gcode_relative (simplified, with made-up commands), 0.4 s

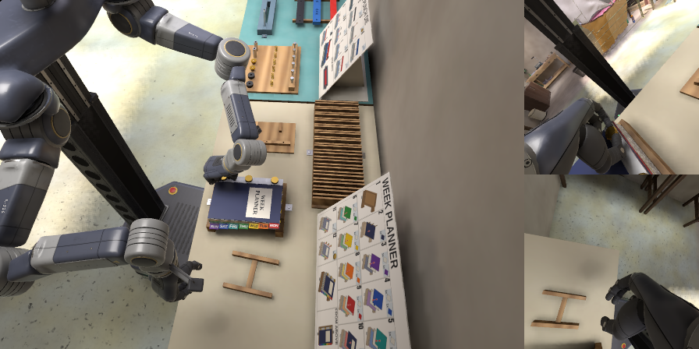R 444 -365 186, 20 54 -82, -28 -77 -57, 29, tips 14 25 124, 23 68 126, 7 69 125, -10 40 66, -22 39 59. L 385 -39 87, 0 0 -100, 99 -10 0, 8, tips 25 -31 107, 18 -62 108, 6 -45 62, -10 -43 56, -22 -42 51. Base. Camera 694 -528 956, -19 52 -84, 96 28 -5

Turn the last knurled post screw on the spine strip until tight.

T1 G91 G1 X0.0 Y0.0 Z0.0 A0.0 B0.0 C0.0 S28.7
T2 G91 G1 X0.3 Y-0.1 Z0.5 A0.0 B0.0 C-0.5 S8.8
T2 M100 (thumb) 5.3 19.7 10.4
T2 M100 (index) -4.0 -19.1 11.4
